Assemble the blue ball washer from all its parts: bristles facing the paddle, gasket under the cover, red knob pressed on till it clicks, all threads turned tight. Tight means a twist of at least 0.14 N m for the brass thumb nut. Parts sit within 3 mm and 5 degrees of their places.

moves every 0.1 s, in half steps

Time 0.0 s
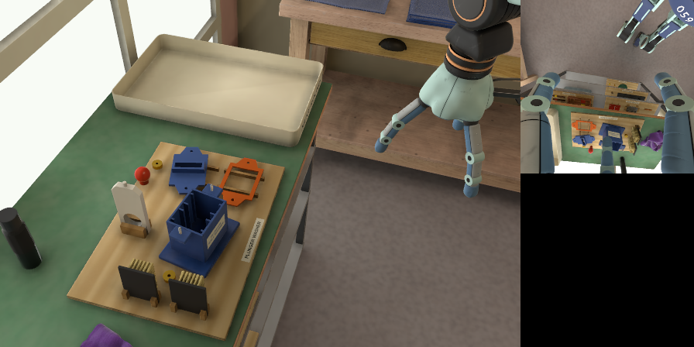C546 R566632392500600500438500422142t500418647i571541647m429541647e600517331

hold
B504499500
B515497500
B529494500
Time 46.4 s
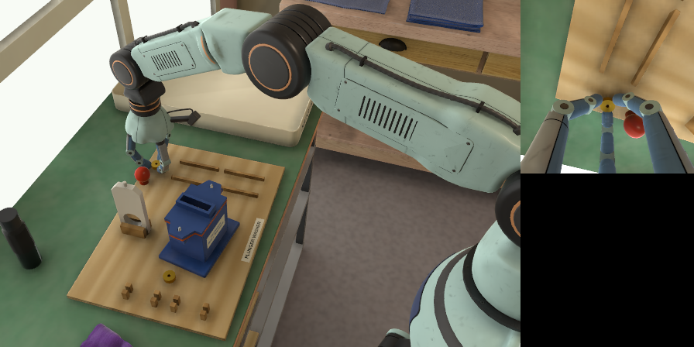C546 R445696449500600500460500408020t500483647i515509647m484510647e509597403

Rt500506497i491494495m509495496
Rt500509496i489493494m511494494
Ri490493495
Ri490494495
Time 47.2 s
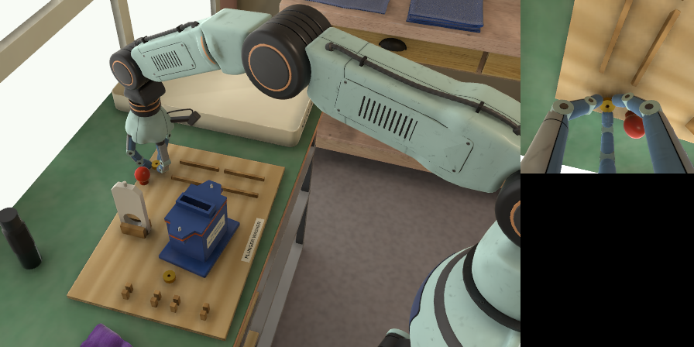C546 R445696449500600500460500408018t500484646i514508646m485509646e509597403

R500470500
R503444500
R506422495502496501500
R521418476500482500500
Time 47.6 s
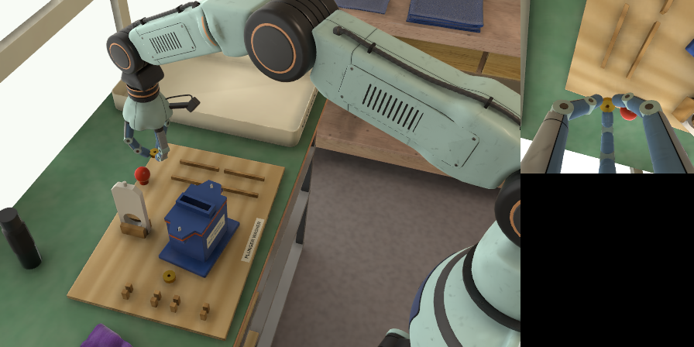C546 R446685449500600501461500408018t500484646i514508646m485509646e511587402

R540426455500466500500
R552444442500450500500
R557460438498438499500
R556470440500434497500
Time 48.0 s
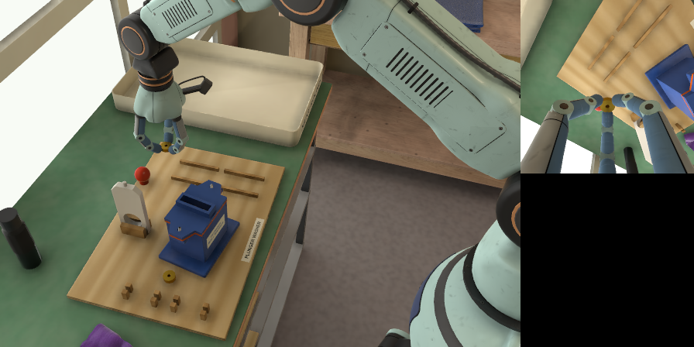C546 R456673437499600501495501400018t500484646i514508646m485509646e517563396

R553474440500434497500
R552474442498434499500
R552474442498434499500
R556474440498436499500
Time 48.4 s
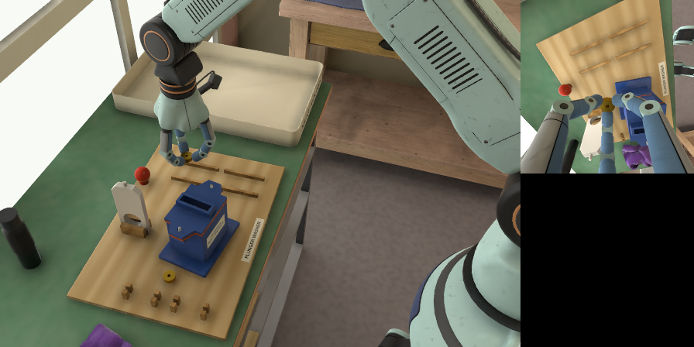C546 R466667426499600501539501408018t500484646i514508646m485509646e525548388

R556476440500440497500
R547492448501452498500
R535512461500466500500
R517522481498482499500
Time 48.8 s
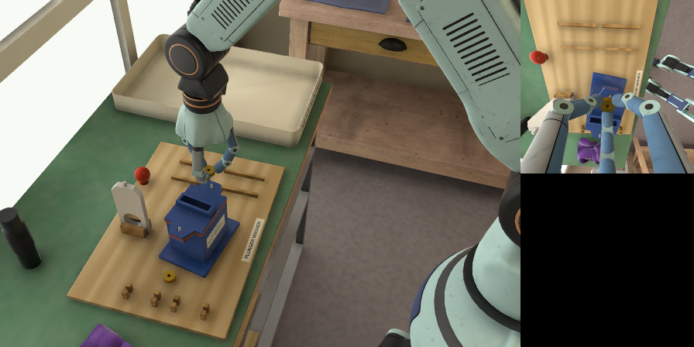C546 R477665414499600501572501430018t500484646i514508646m485509646e531540383

R505524494
hold
R500504500
hold
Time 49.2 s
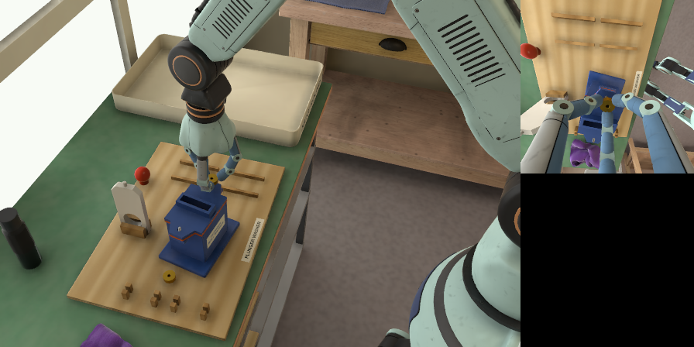C546 R479668412500600501575500434018t500484646i514508646m485509646e530541383

hold
hold
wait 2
R497504500
R495508504
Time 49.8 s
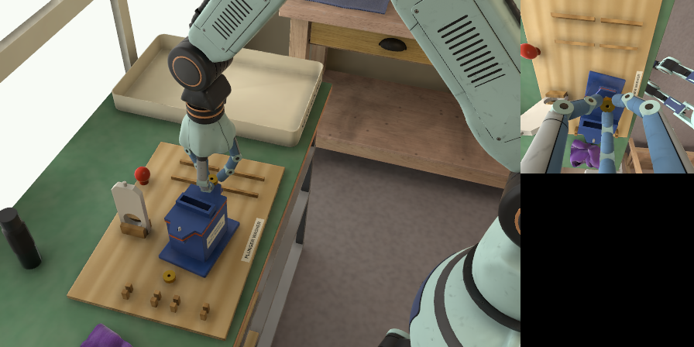C546 R478669412500600501575500434018t500484646i514508646m485509646e529541383

hold
Ri491493495m509493495
R501502498
hold
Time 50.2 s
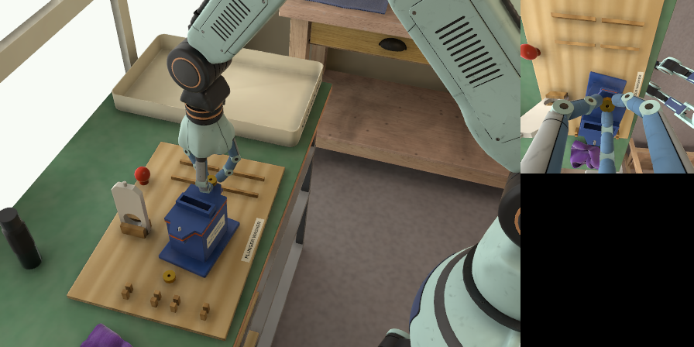C546 R478670412500600501575500434018t500484646i514508646m485509646e529542384

R500504500
R500504500
R500506500
R500506500
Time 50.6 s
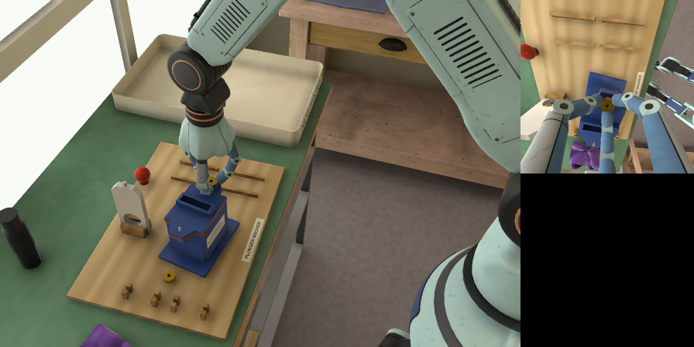C546 R478671412500600501575500434018t500484646i515508646m485509646e528542384

hold
hold
R499502502502546501500
R499502502502592501500
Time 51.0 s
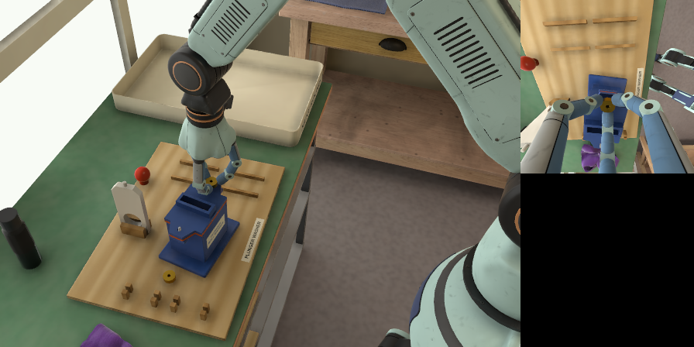C546 R478671412500600501558501419017t500484646i515507646m485510646e528542384

R499502502502610501500
R499502502500612500500i490496495m508491495
R499502502500612500500
R499502502502612501500
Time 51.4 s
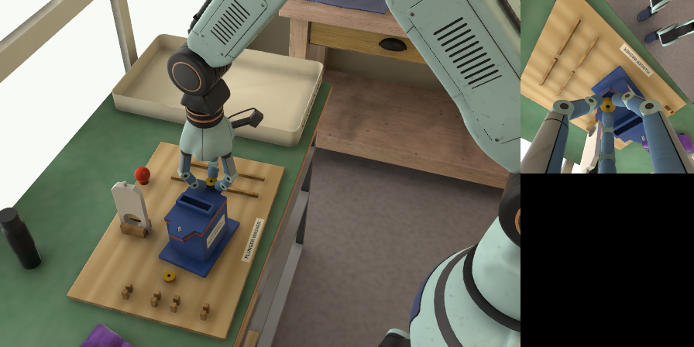C546 R478671412500600501480501402017t500484646i515508646m486510646e528543384

R497502500500612503500
R497502500500614503500
R499502502502612501500
R499502502502612501500
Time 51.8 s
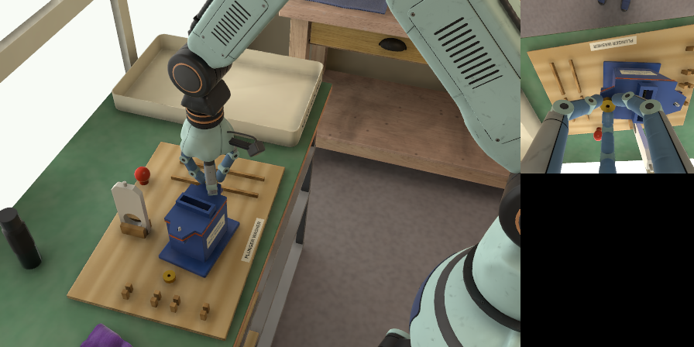C546 R478671412500600502414501450017t500484646i515508646m486509646e528542384

R499502502500612503500
R498502503500614503500t500508496i489496495m507491495
R498502503499612502500
R498502503499612502500
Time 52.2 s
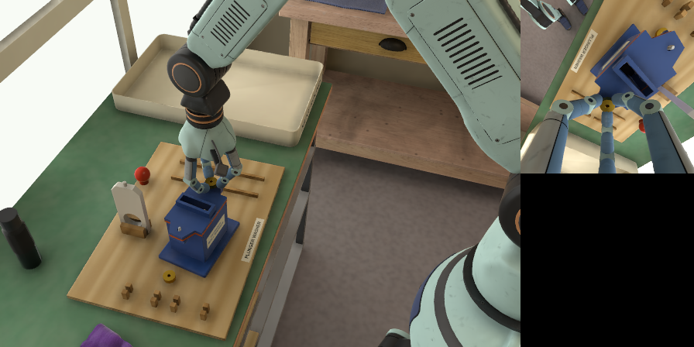C546 R478671412500600501405500530017t500483646i515508646m486508645e528543384

R499500502500614503500
R499500502502614501500i489497496m506493497
R499502502502612501500
R499502502502612501500
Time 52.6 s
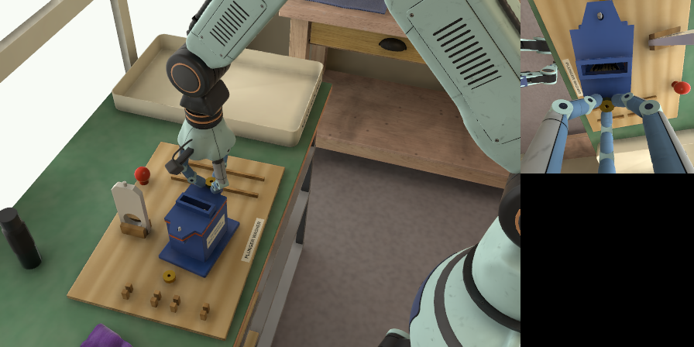C546 R478671412501600502459499591018t500483646i514508646m485507646e528543384

R500502503500612503500
R500502503500612503500i491496496m508494495
R500502503500612503500
R500502503500612500500
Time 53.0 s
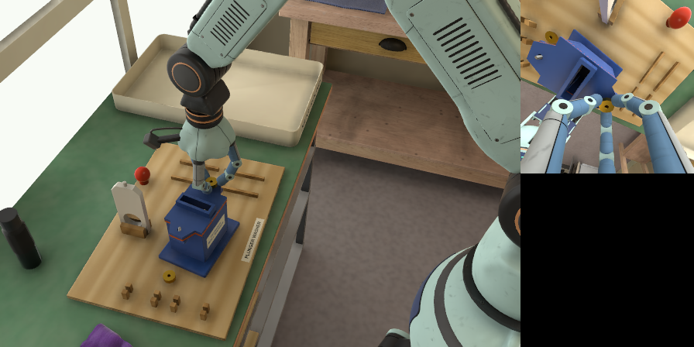C546 R478671412500600501530499595017t500483646i513508646m484507646e528543384

R500500503500612500500
R502502501502612501500
R500502500502612501500i493496496m510494495
R500500500500612503500
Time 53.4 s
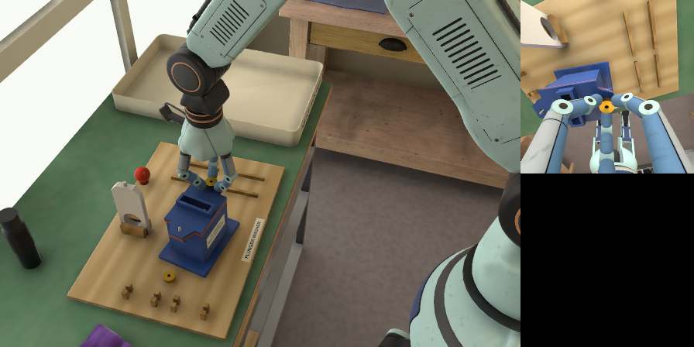C546 R478671412500600501595499531017t500484646i514508646m484508646e528543384

R500500500500612503500
R500502500500604500500
R499502502500564500500
R499500502500522500500
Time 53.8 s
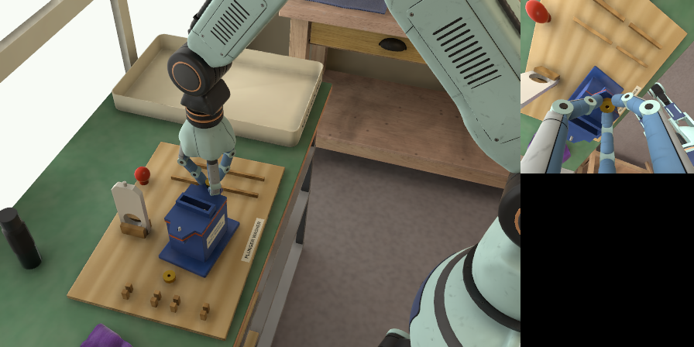C546 R478671412500600501596500473017t500484646i514508646m485509646e528543384

hold
hold
R500500500500494500500t500506497i493497497m506494496
R500500500500480500500t500502499i498499499m502498499
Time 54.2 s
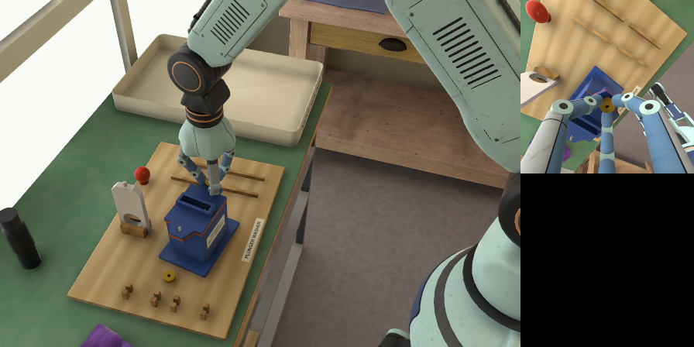C546 R478671412500600501597500475018t500484646i514508646m484509646e528543384

R500500500500444500500t500499500i501500500m499501500
R500500500501410498500t500497500i503501500m498502500
R500500500501392498500t500496500i504501500m498502500
R500500500498388499500i503501500m498502500
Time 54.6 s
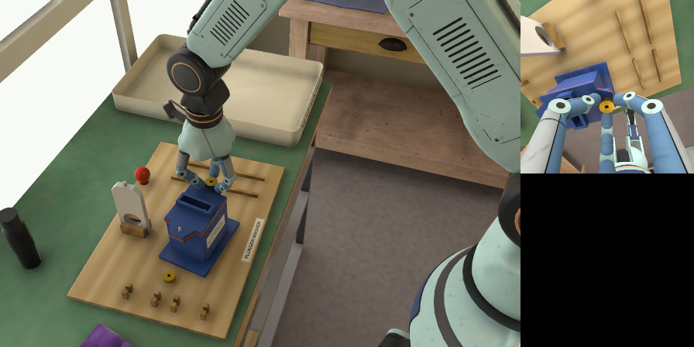C546 R478671412500600502591499541025t500480646i517510646m482510646e528543384

R500500500498390499500i502501500m499501500
R500500500498390499500t500499500i502501500
R500500500500390500500t500499500
R500500500500388500500t500499500
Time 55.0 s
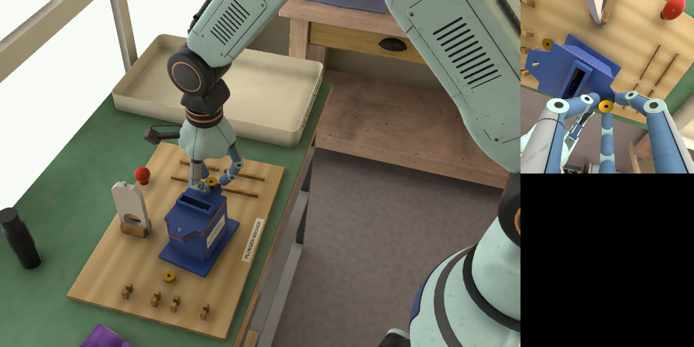C546 R478671412500600501531499595028t500478646i519511646m481511646e528543384

R500500500500390497500t500499500
R500500500500388497500m499500501
R500500500498390499500
R500498500500390500500
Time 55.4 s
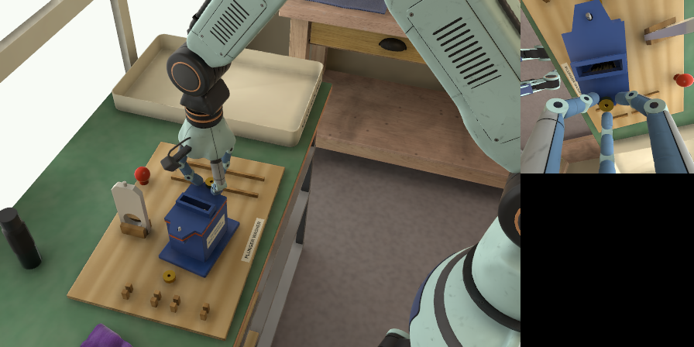C546 R478671412500600501450499587029t500478646i519511646m480511647e528543384

R500498500500390500500
R500500500500388497500
R500500500500388497500
R500500500498390499500
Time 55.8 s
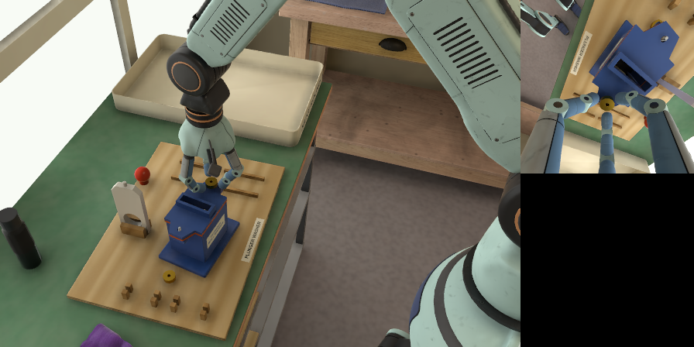C546 R478671412500600501402500521029t500478646i519511646m480511647e528542384

R500500500500390500500
R500500500501388498500
R500500500501388498500
R500500500498390499500
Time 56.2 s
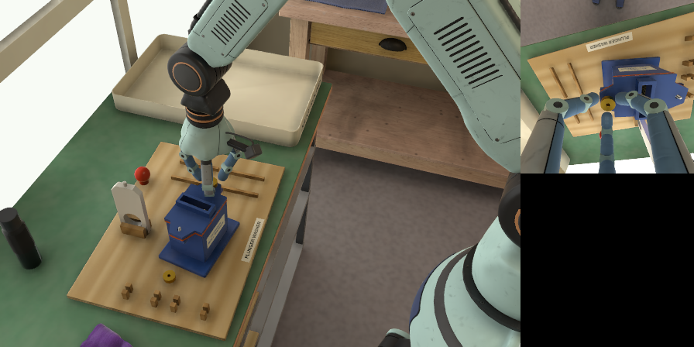C546 R478671412500600502419501441029t500478646i519511646m480511647e528542384

R500500500498390499500
R500500500501390498500
R500500500501388498500
R500500500500388497500
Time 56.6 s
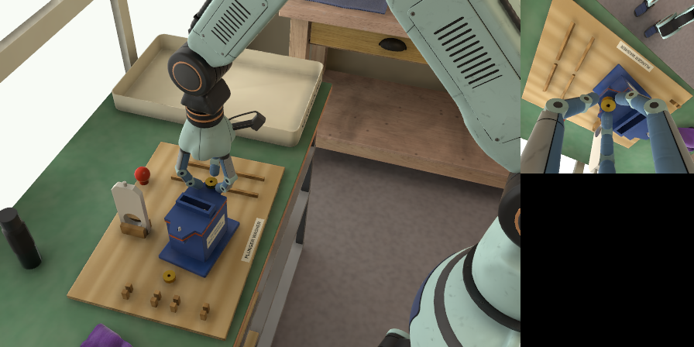C546 R478671412500600502489501401029t500478646i519511646m480511647e528542384

R500500500498390499500
R500500500500390500500
R500500500501390498500
R500500500501396498500
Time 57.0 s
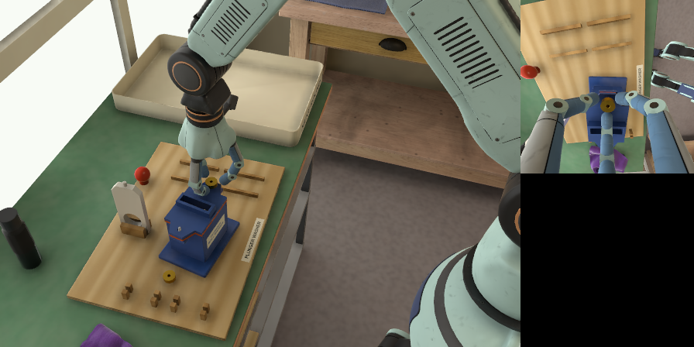C546 R478671412500600502558501418029t500478646i519511646m480511647e528542384

R500500500498434499500
hold
hold
hold
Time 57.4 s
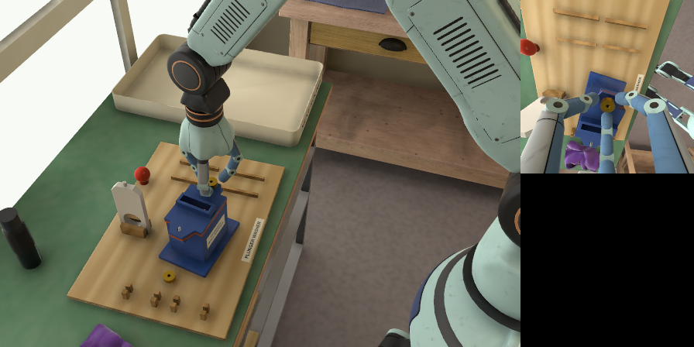C546 R478671412500600501579500439029t500478646i519511646m480511647e528542384

R500500500500506500500t500504501i496498501m505498500
R500500500500520500500
R500500500502552501500t500505500i496498500m505497499
R500500500502584501500t500501499i498499499m502499499
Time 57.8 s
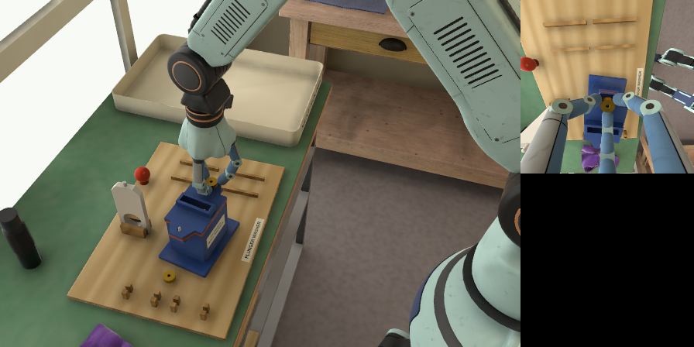C546 R478671412500600501559501419021t500482647i516509647m484510647e528542384

R500500500502600501500t500504498i495497497m506496497
R499500502499604502500t500506497i491495495m509493495
R497500500499604502500t500507497i489495495m511492494
R499500502502604501500
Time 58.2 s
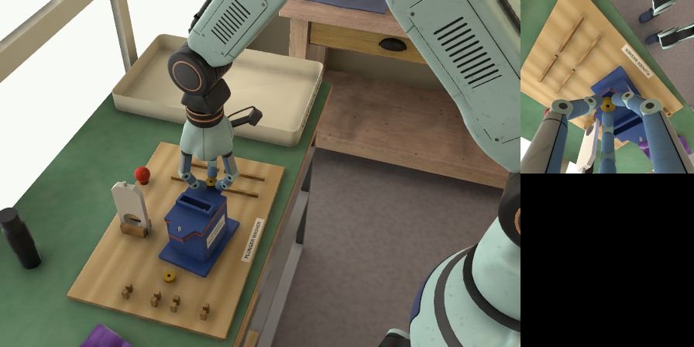C546 R478671412500600501485501401018t500484645i516507646m486509646e528542384

R499498502502604501500i489496495m509494495
R497498500502604501500
R497498500500604503500
R499498502500604503500
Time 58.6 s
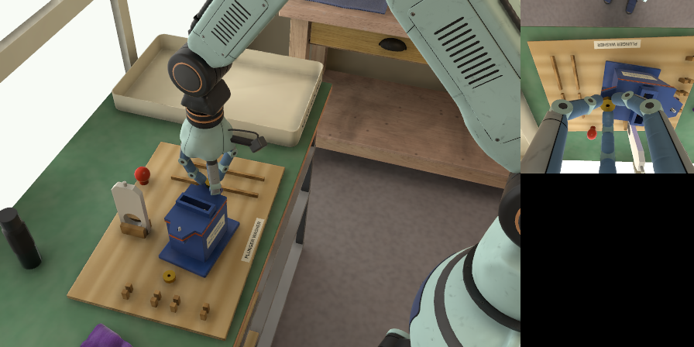C546 R478671412500600502420501440018t500484646i516507646m486509646e528542384

R499498502499604502500
R497500500500604500500
R499500502502604501500
R499498502500604503500
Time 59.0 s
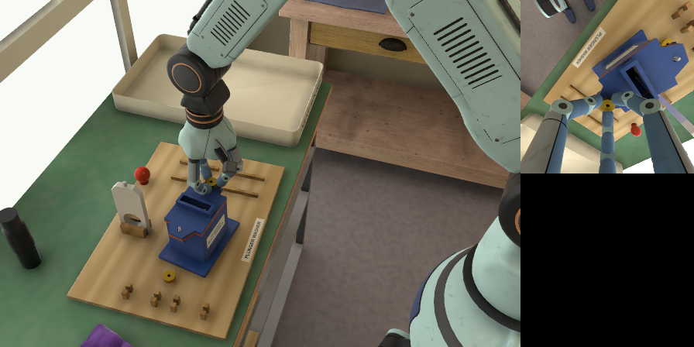C546 R478671412500600502401500514018t500484646i516507646m486509646e528542384

R498498503500604503500
R498498503502602501500i488498495
R499498502502604501500
R499498502500604503500
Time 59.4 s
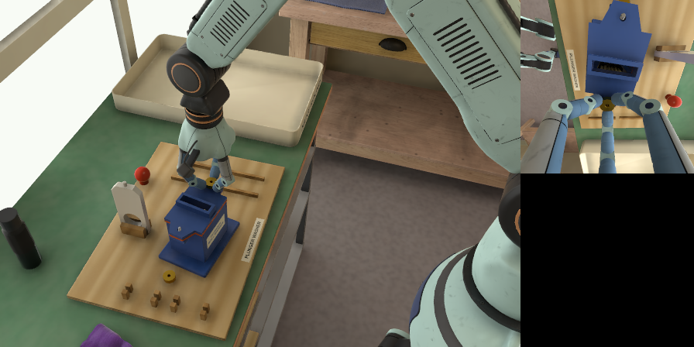C546 R478671412501600502432499574018t500483646i516507646m486509646e528543384

R498498503500604503500
R498498503502604501500
R499498502502602501500
R500498503500602503500
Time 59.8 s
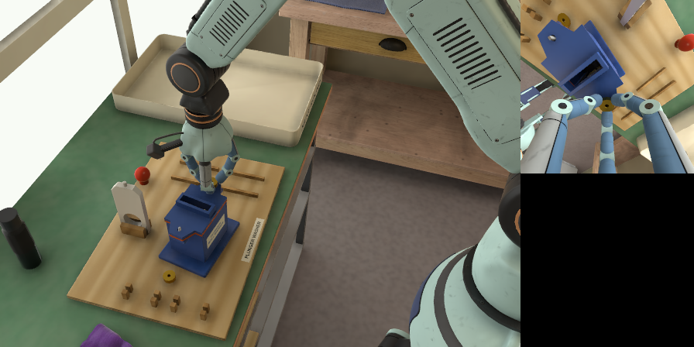C546 R478671412501600502513498599018t500483646i515507646m485508646e528543384

R500498503500604503500
R500498503500604500500
R499500502500604500500
R499500502502602501500
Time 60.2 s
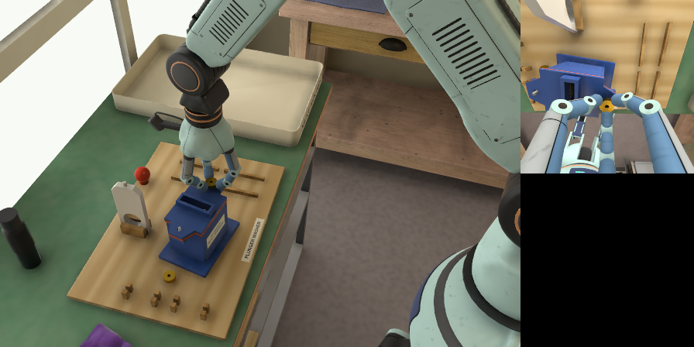C546 R478671412501600501573499568018t500483646i514507646m484508646e528543384

R502498501502602501500t500507497i491497496m511496496
R502498501502604501500
R500498500502604501500
R500500500502596501500
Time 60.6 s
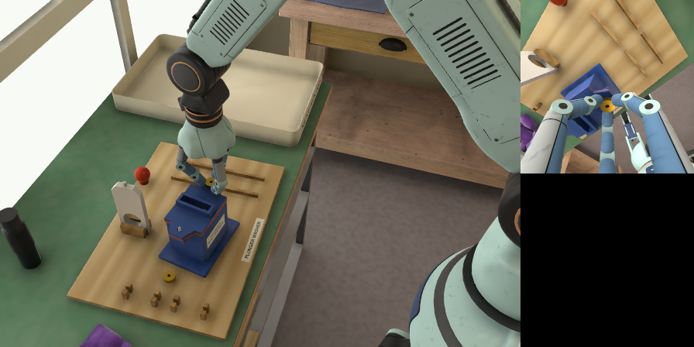C546 R478671412500600501599500488018t500484645i514507646m485510647e528543384

R500500500499562502500
hold
hold
R500498500501494498500t500504498i492497496m508496496
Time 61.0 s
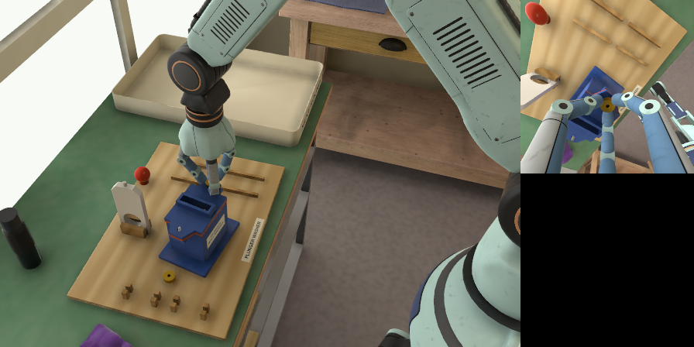C546 R478671412500600501596500471018t500484645i515507646m485510647e528543384

R500498500501480498500t500501499i497499499m503499499
R500500500500444500500t500499500i501501500m499501500
R500500500500408500500t500497500i503501500m498502500
R502500501500392500500t500496500i504501500m497502500
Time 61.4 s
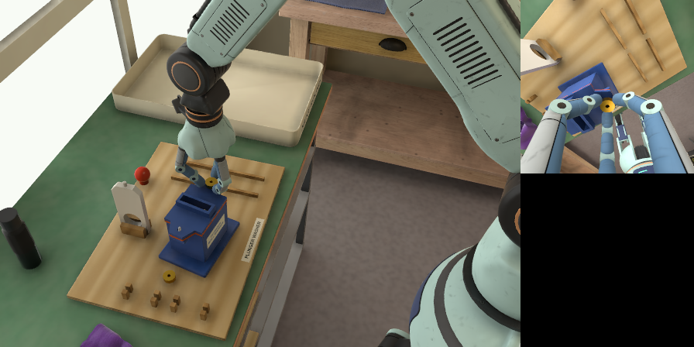C546 R478671412500600501598500521022t500482646i517509646m483511647e528543384

R502500501498390499500i503501500
R500500500500390497500i502502500
R500500500501388498500t500498501m499500500
R500500500500388500500
